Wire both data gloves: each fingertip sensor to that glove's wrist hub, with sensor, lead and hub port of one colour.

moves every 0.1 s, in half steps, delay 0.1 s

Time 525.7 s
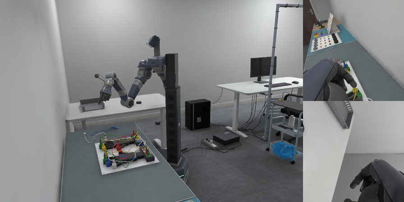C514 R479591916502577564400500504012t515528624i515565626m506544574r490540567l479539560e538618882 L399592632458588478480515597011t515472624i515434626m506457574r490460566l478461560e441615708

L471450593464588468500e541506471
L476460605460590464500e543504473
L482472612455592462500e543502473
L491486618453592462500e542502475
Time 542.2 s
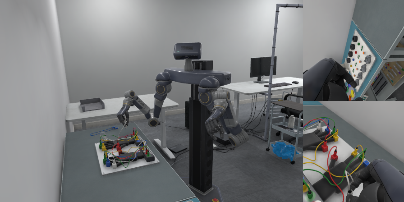C514 R447637631524594475428500430000t514537624i516558626m507545563r490543556l478542551e495650683 L576611504524577440593500537011t515472624i515434626m506457574r490460566l478461560e621636556

R555522483481488479500t503514496i502487495
R542538487485492484500t502509497i501491497
R523544493491496490500t502508498i500493498
R507540499t501508498i500491497m500500501r500500501
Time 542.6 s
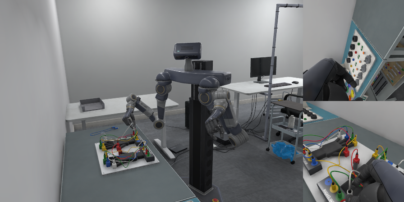C514 R459642627541584464435500424000t515537624i517558626m507545563r490543556l478542551e507653677 L576611504524577440593500537011t515472624i515434626m506457574r490460566l478461560e621636556

R500524503i501491497l501500501
R500508503
hold
hold
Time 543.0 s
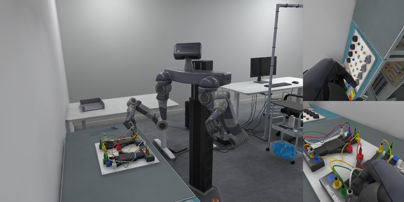C514 R460647626542583463435500424000t515536625i516558626m507545563r490543557l479542552e512654675 L576611504524577440593500537011t515472624i515434626m506457574r490460566l478461560e621636556

R498502504503500500500
R496504504504500502500
R497504503
R500502503501500501500
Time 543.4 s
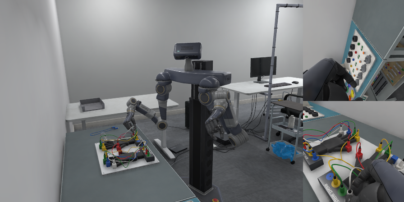C514 R459648627542584465435501424000t515536625i516558626m507545563r490543557l479542552e512654675 L576611504524577440593500537011t515472624i515434626m506457574r490460566l478461560e621636556

R500500503501500501500
R500500503
hold
hold
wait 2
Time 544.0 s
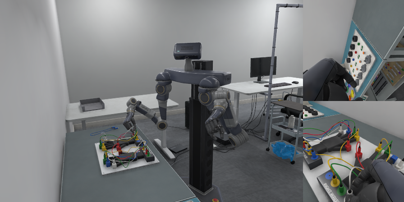C514 R459648627541584466435501424000t515536625i516558626m507545563r490543557l479542552e512654675 L576611504524577440593500537011t515472624i515434626m506457574r490460566l478461560e621636556

R501504501t501512496i502488496
R501508501503500500500
R501510501i502487496r499500499l500500499
R501510501t501512496m500500499
R500510503
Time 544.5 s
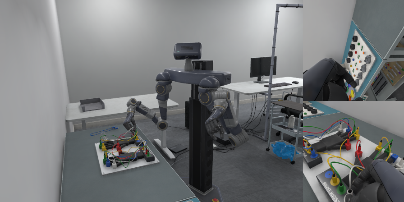C514 R459650627541585467435502424000t515537625i516558626m507545563r490543557l479542552e513654674 L576611504524577440593500537011t515472624i515434626m506457574r490460566l478461560e621636556

R500510503t501515495i502485494
Rt501517494i503482493r500501500
Rt502519493i504480492
R501500504t502522492i504478491
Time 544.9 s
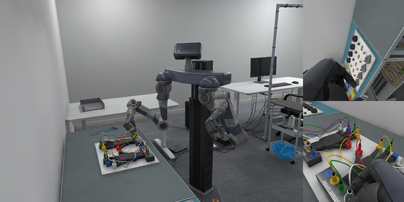C514 R459651627541585467435502424000t515537625i516558626m507545563r490543556l478542551e514654674 L576611504524577440593500537011t515472624i515434626m506457574r490460566l478461560e621636556

R503498503t502524490i504476489
R501496501t502522491i501478490
Rt502514495i501485494r500500499
Rt502512496i501487495
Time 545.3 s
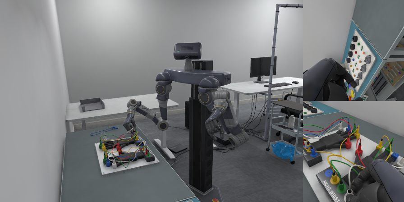C514 R459651627541585467435502424000t514537624i517558626m507545563r490543556l478542551e514654674 L576611504524577440593500537011t515472624i515434626m506457574r490460566l478461560e621636556

hold
Ri502487496
Rt502511496i502488496r500500501
Rt501506498i501493498m500500503r500499503l501499503
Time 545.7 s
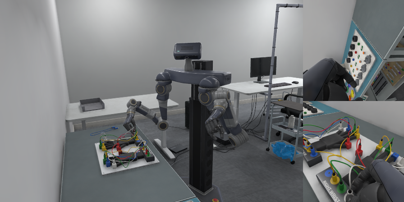C514 R459651627541585467435502424000t514537624i516558626m507545563r490543556l478542551e513654674 L576611504524577440593500537011t515472624i515434626m506457574r490460566l478461560e621636556

Rt501498500i500500499m500497506r500499504
Rt501495500i500504499m500500508r500498508l501498507
R501496501t501495500m500500505r500499504l500499504
R501490501i500504500m500500503
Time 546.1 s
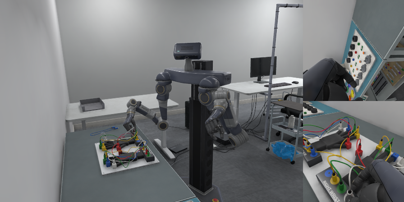C514 R459651627541585467435502424002t515534625i516559625m507543568r490541560l479540555e513654674 L576611504524577440593500537011t515472624i515434626m506457574r490460566l478461560e621636556

R503488500499500501500i499501500m499500502r500500502l500500502
R503488500497500503500m499500502
R503490500t500501500m500500502
R501496501m500500502r500500502l500500501
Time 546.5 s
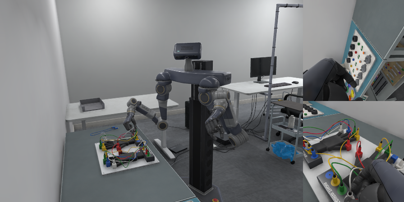C514 R460649627541585466435501424007t515531624i515562625m506544572r490541564l479539558e513654674 L576611504524577440593500537011t515472624i515434626m506457574r490460566l478461560e621636556

R500502500m500500502
hold
R501500501
hold
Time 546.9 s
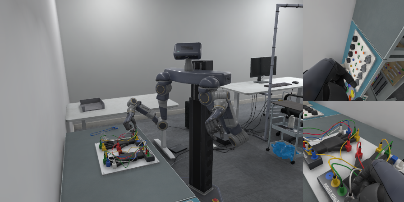C514 R460649626540585466435500424006t515532624i515562625m506544574r490541566l478539559e513654674 L576611504524577440593500537011t515472624i515434626m506457574r490460566l478461560e621636556

hold
R503498503t500505500i501496500
R503498506
R501498504t500505500i501496500
Rt500505500i500496500
Rt500505500i500496500
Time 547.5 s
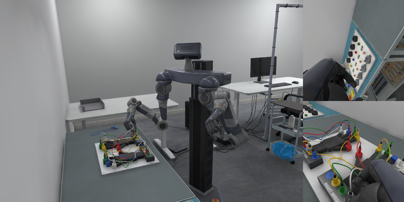C514 R460648627540585466435500424000t515537625i516558625m506544574r490541566l478539559e513654674 L576611504524577440593500537011t515472624i515434626m506457574r490460566l478461560e621636556

Rt499500500i500497500
R500504500t500508497i501493497m500500499r500500499l501500499
R497510500t502516493i503485493m500500497r500500497l501500497
R499512501t503523490i504480491
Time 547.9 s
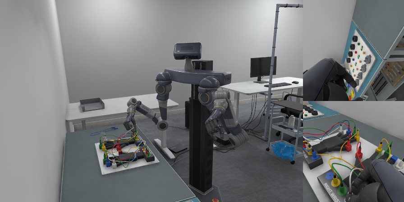C514 R460649627540585466435500424000t515538625i516556625m506544574r490541566l478539559e513654674 L576611504524577440593500537011t515472624i515434626m506457574r490460566l478461560e621636556

R500514503t501521491m500500497r500500497
R500516503501500499500t501521491m500500497r500500497l501500498
R501518501m500500497l501501498
R500514500m500500497r500500497l500500498
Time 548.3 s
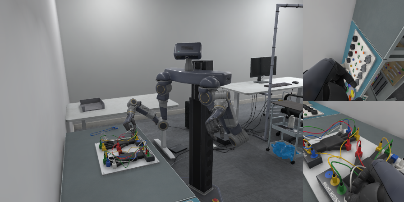C514 R459650627540585466435500424000t517540624i516555625m506544570r490541562l479539556e514654674 L576611504524577440593500537011t515472624i515434626m506457574r490460566l478461560e621636556

Rm500500497r500500497l500500498
hold
Rm500500497r500501497l500501498
hold
Rm500500497l500501498
hold
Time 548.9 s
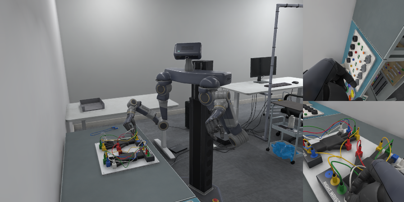C514 R459651626540585466435500424000t517539624i516555625m506544566r490541558l479540553e514654674 L576611504524577440593500537011t515472624i515434626m506457574r490460566l478461560e621636556

Rm500501498r499501499l500501499
hold
R501506501
R501500501500500500500
R501496501
R501494501
